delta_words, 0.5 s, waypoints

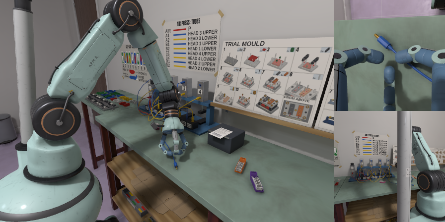R 24 410 630, 7 81 -58, -9 58 81, 20, tips 0 -18 132, 16 9 132, -15 9 133. Base. Camera 438, -1 34 94, 100 2 0

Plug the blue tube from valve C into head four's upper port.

R down 23 near 26 ccw 1 open 1i500500501m500500500 B500500500
